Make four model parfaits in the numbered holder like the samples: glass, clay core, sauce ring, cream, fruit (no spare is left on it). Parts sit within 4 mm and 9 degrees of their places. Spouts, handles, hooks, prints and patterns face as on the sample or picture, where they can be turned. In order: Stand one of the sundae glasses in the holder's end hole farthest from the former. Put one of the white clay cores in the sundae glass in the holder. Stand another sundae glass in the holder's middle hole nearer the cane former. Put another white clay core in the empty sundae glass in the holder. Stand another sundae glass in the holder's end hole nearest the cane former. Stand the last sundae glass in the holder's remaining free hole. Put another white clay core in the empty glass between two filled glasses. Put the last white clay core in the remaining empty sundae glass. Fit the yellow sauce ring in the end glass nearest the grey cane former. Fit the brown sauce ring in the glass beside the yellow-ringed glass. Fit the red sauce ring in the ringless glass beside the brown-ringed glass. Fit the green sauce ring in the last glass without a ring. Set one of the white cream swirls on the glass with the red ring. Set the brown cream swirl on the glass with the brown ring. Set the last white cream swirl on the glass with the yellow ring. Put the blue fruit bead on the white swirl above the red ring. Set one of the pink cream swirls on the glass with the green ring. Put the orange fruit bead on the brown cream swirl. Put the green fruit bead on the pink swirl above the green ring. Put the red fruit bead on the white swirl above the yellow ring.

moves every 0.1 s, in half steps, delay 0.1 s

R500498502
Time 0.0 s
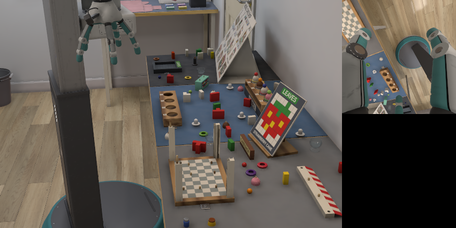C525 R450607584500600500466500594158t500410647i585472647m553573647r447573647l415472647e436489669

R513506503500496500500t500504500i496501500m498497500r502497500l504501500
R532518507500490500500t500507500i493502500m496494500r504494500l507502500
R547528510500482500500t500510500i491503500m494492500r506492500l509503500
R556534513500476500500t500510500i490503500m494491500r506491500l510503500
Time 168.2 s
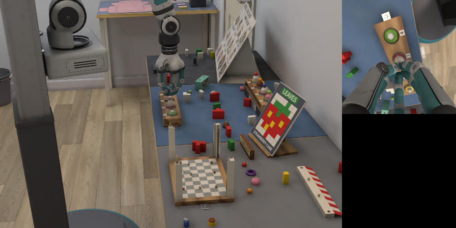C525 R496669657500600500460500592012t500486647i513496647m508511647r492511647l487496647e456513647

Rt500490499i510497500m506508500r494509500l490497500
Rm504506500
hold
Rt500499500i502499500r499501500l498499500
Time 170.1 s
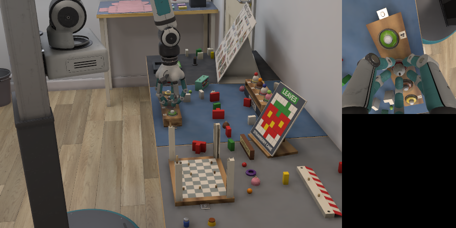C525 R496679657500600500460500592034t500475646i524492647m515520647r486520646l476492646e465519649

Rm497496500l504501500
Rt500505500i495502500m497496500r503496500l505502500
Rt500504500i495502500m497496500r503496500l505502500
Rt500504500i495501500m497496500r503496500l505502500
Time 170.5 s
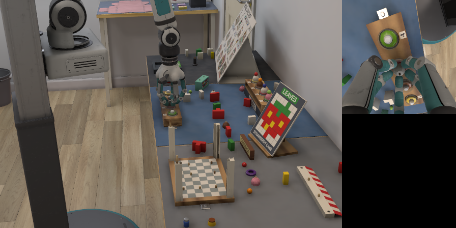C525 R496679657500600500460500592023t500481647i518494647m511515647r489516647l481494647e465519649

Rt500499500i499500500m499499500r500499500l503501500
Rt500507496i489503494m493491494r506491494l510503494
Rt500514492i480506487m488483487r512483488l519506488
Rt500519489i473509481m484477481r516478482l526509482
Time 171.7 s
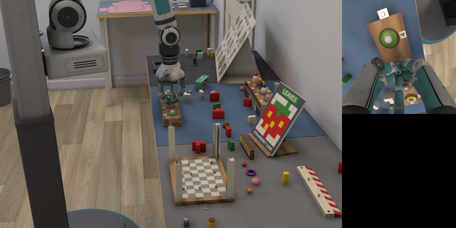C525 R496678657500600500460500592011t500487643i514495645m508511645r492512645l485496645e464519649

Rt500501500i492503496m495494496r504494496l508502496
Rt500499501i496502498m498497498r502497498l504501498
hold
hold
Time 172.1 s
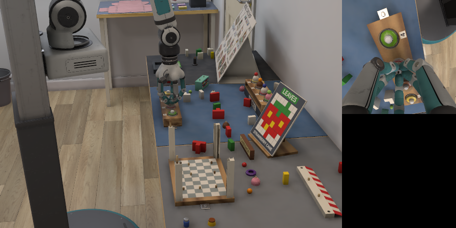C525 R496678657500600500460500592012t500486644i514495645m508511645r492512645l485496645e464519649

R498510498i496501498
R498516498m498497498
R498522498
R498526498
R497528497
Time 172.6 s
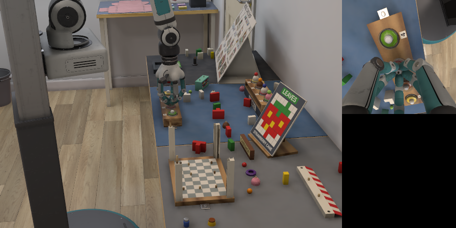C525 R496679657501600500460500592013t500485644i514495645m509511645r492512644l485496645e465519649

R497532497
hold
hold
hold
R497516497i495502498
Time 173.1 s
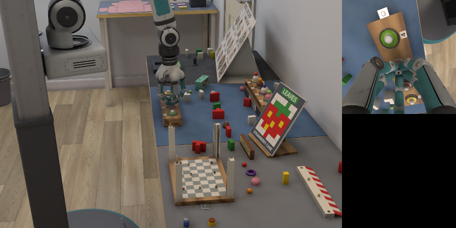C525 R496679657501600501460500592014t500485644i514495645m509511644r492512643l485496645e465520649

R497502497
R498490498
R498484498
R498486498i497501498
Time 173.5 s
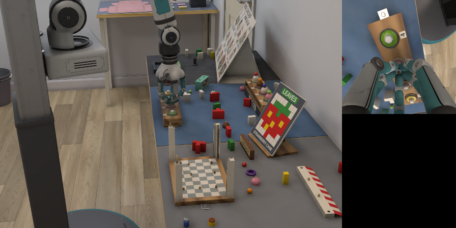C525 R496677657500600500460500592010t500486644i511496644m507509644r493510643l488496644e463518649

Rt500502499i497501498m498497498r502497499l503501498
Ri497501498
Rt500499502i502500503m501502503r498503503l497499503
Rt500500502i501500503m500501503r499501503l498500503
Rt500501502r500500503l499500503
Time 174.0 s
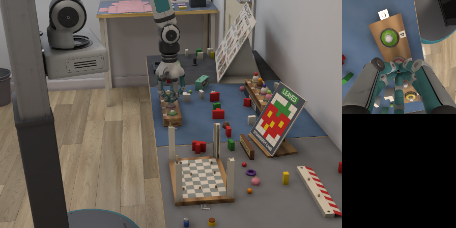C525 R496676657500600500460500592012t500486646i513496646m508511646r492511646l486496646e463517649

Rt500503501i497501501m498497501r501498501l503501501
Rt500504500i496502500m497496500r503496500l504501500
Rt500505500i495502500m497496500r503495500l505501500
Rt500505500i494502500m496494501r504495500l505502500
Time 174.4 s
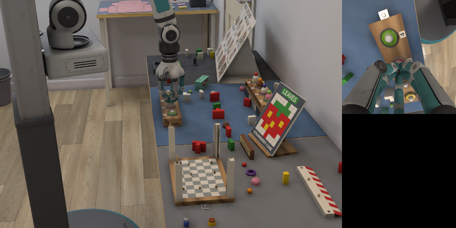C525 R496676657500600500460500592007t500488647i511496648m507509648r493509648l488496648e463517649

Rt500500499i497501500m497496501r501499499l500500499
R498498498t500496499i504499498m503504498r498504498l497499499
Rt500492500i508498498m507510499r496507498l493498499
Rt500490499i511497498m508511497r494509499l491497499
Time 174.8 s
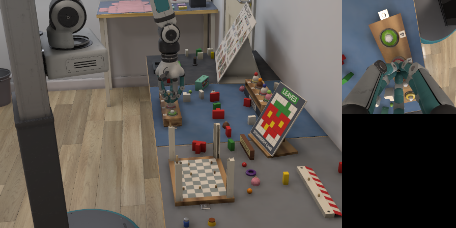C525 R495676657500600500460500592012t500485647i513496647m508511648r492511647l486495647e462517649

R500498498t500490500i511497500m507510499r493509500l489497500
Rt500493499
Rr497504500
R498496498l498499500
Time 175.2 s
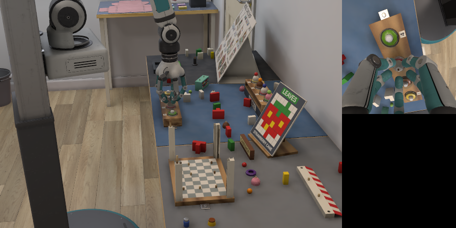C525 R496676657500600500460500592034t500475646i523493647m515520647r485520647l476493647e462517649

R500480498
R503462495
R528462480500498500500
R558478463500496500500
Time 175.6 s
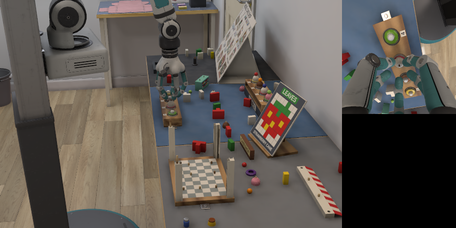C525 R498670656500600500460500591035t500475646i524493647m515521647r485520647l476492647e458514646

R578496453500494500500
R585510449500492500500
R587516447500492500500
R585516447500492500500
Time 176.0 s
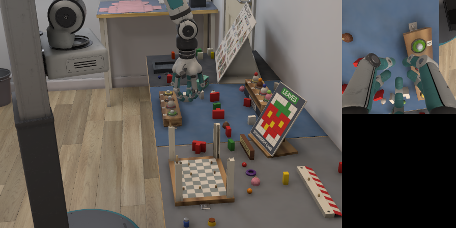C525 R516671645500600501455499589035t500475646i524493647m515521647r485520647l476492647e467520641

R585516449500492498500
R583516449498492498500
R581516450498494498500
R578514453500494498500
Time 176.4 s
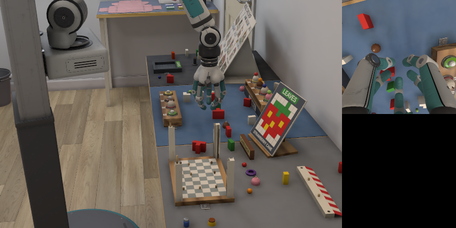C525 R534675634500600500450500587035t500475646i524493647m515521647r485520647l476492647e477528635

R563512462
R545508472500496500500
R523502485
hold
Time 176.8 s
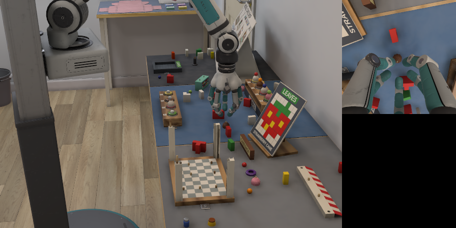C525 R545677628499600500447499585035t500475646i524493647m515521647r485520647l476492647e482535632

R500498500
hold
R498502500
R498518500
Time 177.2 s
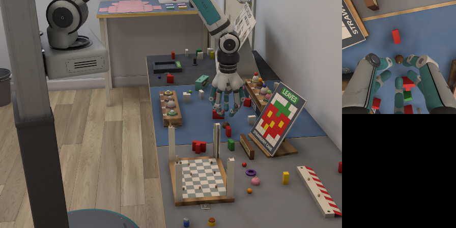C525 R545678628500600500447500585035t500475646i524493647m515521647r485520647l476492647e482535632

R498536500500500498500
R498548500
R498548500
R500538500
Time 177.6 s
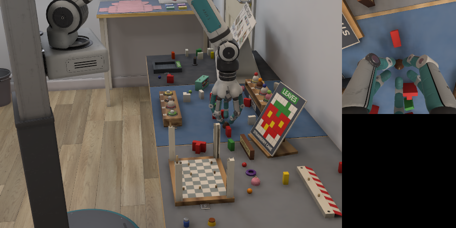C525 R545687628500600500447500585035t500475646i524493647m515521647r485520647l476492647e486541632

R500522500
R498510500
hold
hold
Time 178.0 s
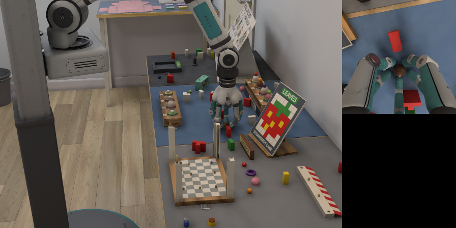C525 R545690628500600500447500585035t500475646i524493647m515520647r485520647l476492647e488543632

Rt500501500i498500500m499498500r501499500l501500500
R498498498t500504500i495502500m497496500r503496500l505502500
Ri494502500m497495500
Rt500504500i494502500m497495500r503496500l505502500
Rt500504501i494502500m496495500r503496500l505502500
Rt500504500i494502499m496495499r503496500l505502500
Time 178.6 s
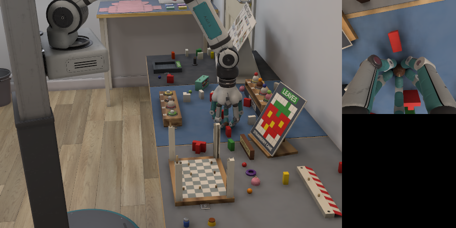C525 R545690628500600500447500585025t500479646i518494647m512516647r488517647l480494647e488543632

Rt500505500i499500499m499499499r500499499l501500499
Rt500503498i495502497m497496497r503496497l505501497
Rt500505497i491503495m495493495r505493495l508503495
Rt500504497r505493496
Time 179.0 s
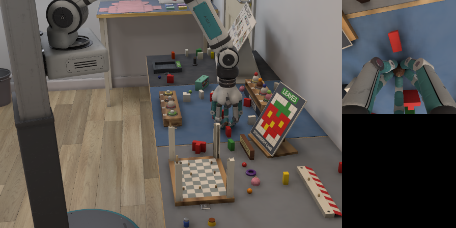C525 R545690628500600500447500585022t500481647i517495647m511515647r488516647l481494647e488543632

Rr505494497l508502497
Rm495494497
hold
R498496500
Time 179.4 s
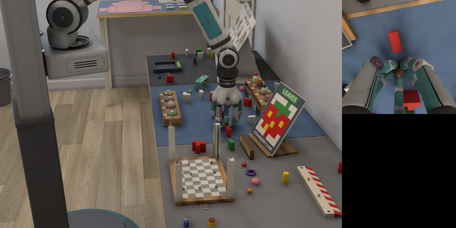C525 R545690628500600500447500585022t500481646i517495647m511514647r488515647l482494647e488543632

R498478500
R496456501
R481438514
R462434533500502500500
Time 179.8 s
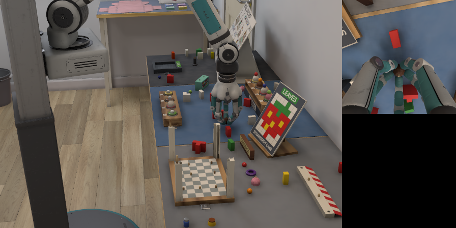C525 R543680630501600500447500585022t500481646i517495647m511514647r489515647l482494647e484537633

R441450551
R426472565500502500500
R421484568500504500500
R421486568
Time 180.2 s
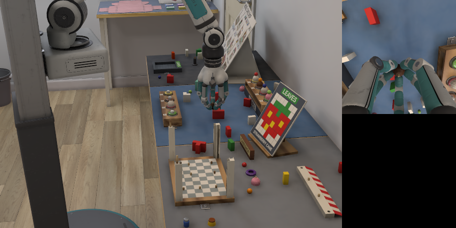C525 R527674644501600499450501586022t500481646i517495647m511514647r489515647l482494647e474526640

R421486568500504502500
R419486569
R421486568502502502500
R420486566502504500500i493503497l508503496
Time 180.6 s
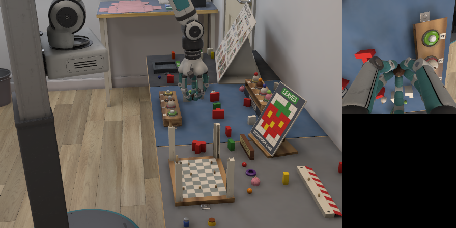C525 R512672657500600500451501587022t500481646i517495647m511514647r489515647l482494647e465519648

R424486565
R426486563500502502500
R439488550
R455490536502502502500
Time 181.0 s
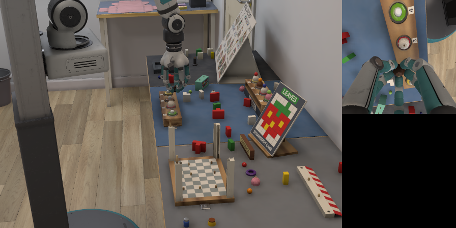C525 R496669672501600499453501588022t500481646i517495647m511515647r489515647l482494647e456515654

R475494518
R491498504
hold
hold
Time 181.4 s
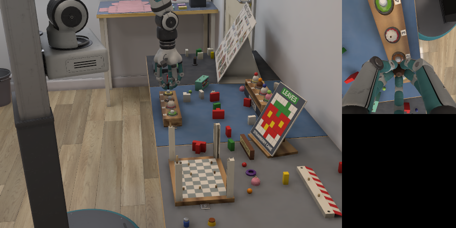C525 R494669673500600500454500589022t500481646i517495647m511515647r489515647l482494647e455514655

R502518498
R502536498t500508496i486505492m490489492r509490493l514504492
R502542498t500514492i478507486m485482486r514482487l522507486
R502536498t500518489i473509481m482477481r517478482l527508481
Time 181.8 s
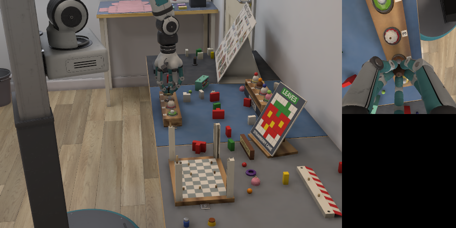C525 R494675673500600500453500589020t500482646i516495647m511514647r489515646l482495646e460518658

R499526496
R497516497t500517490l527508482
R498512498m482479482
R500512498
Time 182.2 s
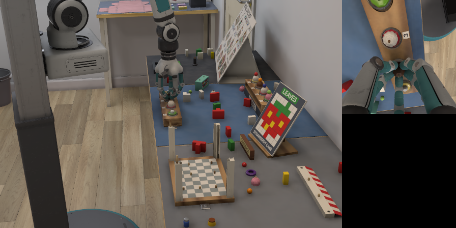C525 R494679673500600500454500589019t500483645i515495646m511513646r489515646l483495646e463521659

R500516498
R498522498t500517490m483478482l526508483
R498526498
R497528497
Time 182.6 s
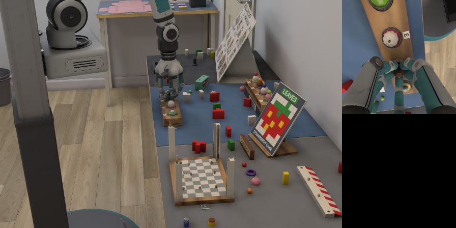C525 R495680673501600500454500589019t500483645i515495646m511513646r490515646l483495646e464521659

hold
hold
R498514498t500513493i479507487m486482487r512482488l521506488
R498500498t500510495i483506490m489486490r510486491l517505491
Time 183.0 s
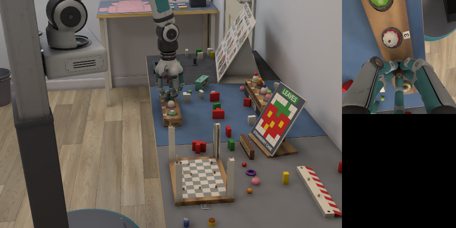C525 R495680673501600500454500589019t500483645i515495646m511513646r490515646l483495646e464521659

R497490497t500508496i485505492m490488492r508488493l514504493
R497482497t500507497i487505493m491490493r507490494l512503494
R498484498t500503499i493503497m495495497r504495498l507502497
R498492498i493503496r504495497
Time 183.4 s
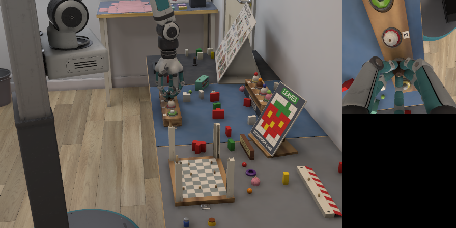C525 R494677673500600500454500589021t500482646i516494647m511513647r489515647l482494647e462519658

Rt500504498
Rl508502496
R500500498
R500508498
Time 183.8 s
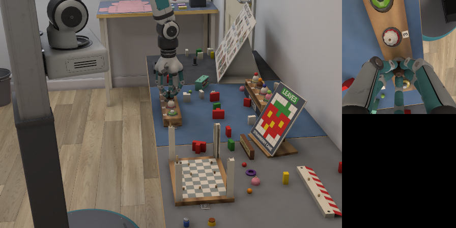C525 R494677673500600500454500589021t500481646i516494647m511514647r489516647l481494647e462519658

R499514496
R497512497
hold
hold
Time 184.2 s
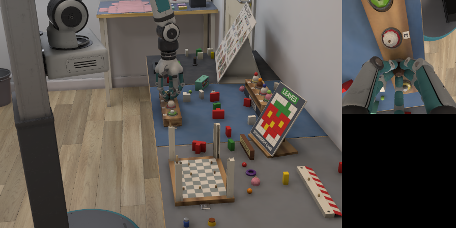C525 R494679673500600500454500589021t500481646i516494647m511514647r489516647l481494647e463520659

hold
R500500498t500502499i496501498m498497498r502497498l504501498
R500498498t500499500i499500500m500499500r500499500l501500500
Ri501500500m500501500r500501500l499500500
Rt500499500i501500500m500501500r500501500
Rt500499500m501501500r499501500l499500500
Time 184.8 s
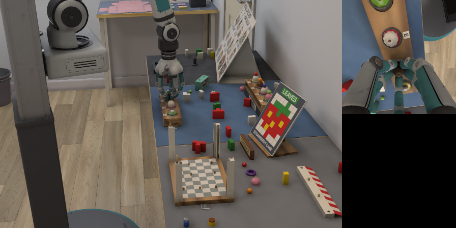C525 R495679673500600500454500589024t500480647i517494647m512515647r488517647l480494647e463520659

Ri501500500m501501500r499501500
Rt500495500i506498500m503505500r497504500l495498500
Ri509497499m505507499r497505499l495498499
Ri507498499m505508499r498503499l497499499
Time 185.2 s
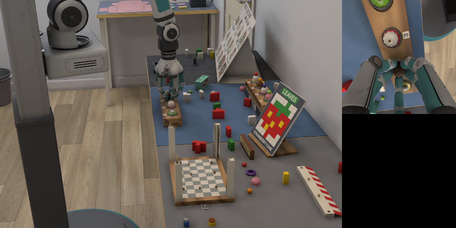C525 R494679673500600500454500589031t500476647i521493647m514518647r486519647l477493647e463520659

Ri503499500m502504500r499501500
R498496498m500501500
R498478498m499499500
R502458502
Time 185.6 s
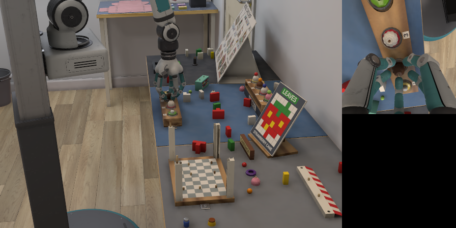C525 R494678673500600500454500589036t500475647i525492647m516522647r485521647l476492646e462519658

R523452513500496500500m499499500
R547460529500492500500
R567482543500488500500
R576504551500486500500
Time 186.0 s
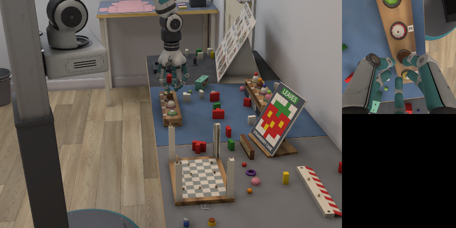C525 R501670678500600500450500587035t500475647i524492647m515521646r485521647l476492646e459518658

R583516552500484500500
R583516552500484500500
R581514552500484500500
R581514552502484498500
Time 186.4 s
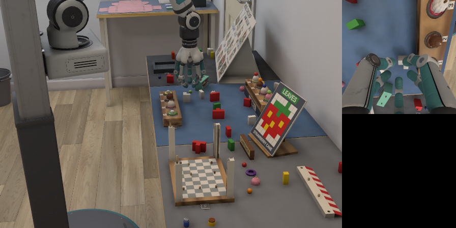C525 R519673690500600499440500580035t500475647i524492647m515521646r485521647l476492646e469527665

R578516551502486498500
R574514548502488500500
R559510536502490500500
R540506526502494498500
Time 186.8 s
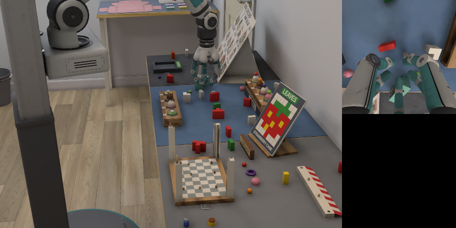C525 R536676701499600500432500574035t500475647i524492647m515521646r485521647l476492646e476538670

R521502512
hold
R499498496500500500500
hold
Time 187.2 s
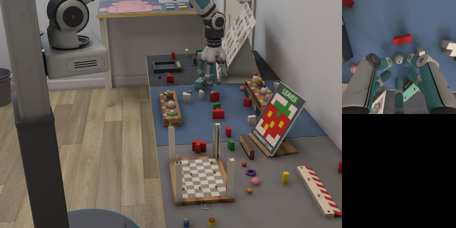C525 R540677703500600500431500572035t500475647i524492647m515521646r485521647l476492646e478540670

hold
R500520498
R500540498
R500550498
R500546500
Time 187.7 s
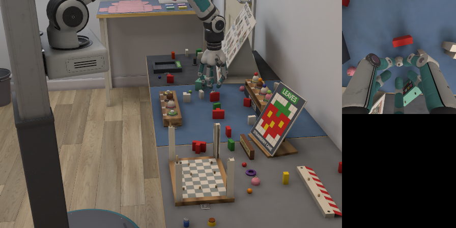C525 R540684703500600500431500572035t500475647i524492647m515521646r485521647l476492646e480545672

R498536498
R498520498
R500506498
R500500498
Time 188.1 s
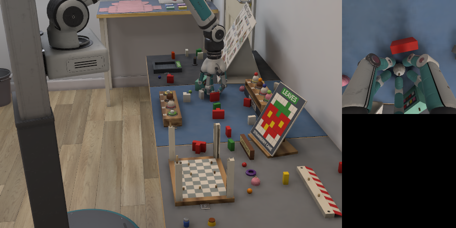C525 R540690704500600500431500572035t500475647i524492647m515521646r485521647l476492646e482549673

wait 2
Rt500502500i498501500m499499500r501498500l501500500
Rt500505500i495502500m497496500r503496500l504501500
hold
Rt500505500i495502500m497496500r504496500l505501500
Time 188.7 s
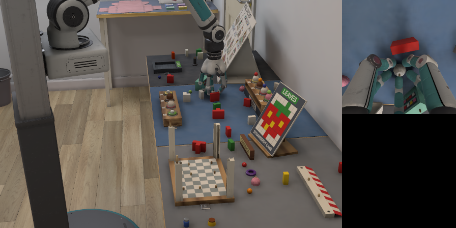C525 R540690704500600500431500572028t500479647i521493647m513518647r487518647l478493647e482549673

Rt500505500i495502500m497496500r504496500l505501500
Rt500505500i495502500m497496500r503496500l505501500
Rt500500499i497501500m500499500r501499500l505502500
Rt500502499i496501498m498497498r502496498l502501499
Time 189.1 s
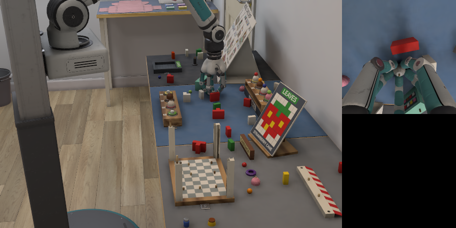C525 R540690704500600500431500572023t500481647i518494648m512516647r489516648l482494648e482549673

Rt500505497i492503495m495494496r505493495l506502496
hold
Rm496494497
Ri494503497r505494497
hold
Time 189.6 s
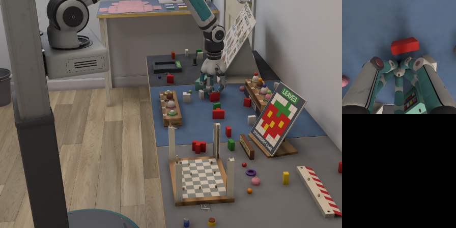C525 R540690704500600500431500572021t500482646i517494647m511516647r489515647l482494646e482549673

hold
hold
R497474497
R493448495
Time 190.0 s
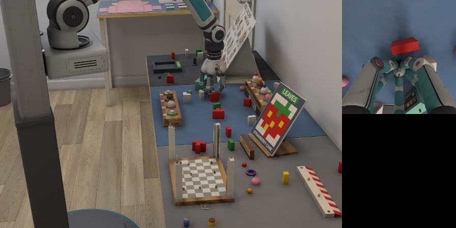C525 R540688703500600500431500572021t500482646i517494647m511516647r489515647l482494646e481547673

R471432490
R443434482
R416448473
R399468468
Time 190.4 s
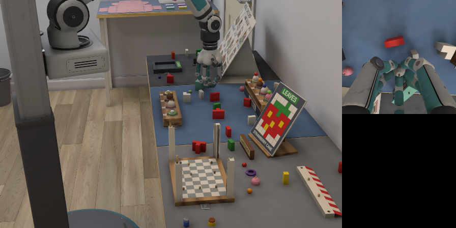C525 R529675700501600500431500572021t500482646i517494647m511516647r489515647l482494646e472533669

R392478466
R392480466
R395480467
R399480468
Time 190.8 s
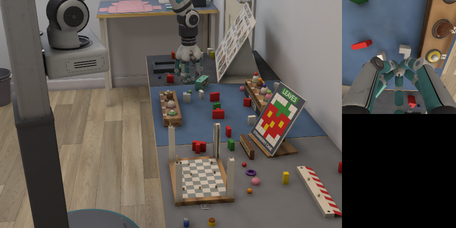C525 R506671693501600500431500572021t500482646i517494647m511516647r489515647l482494646e461521666

R418484473
R442488480
R469494488
hold
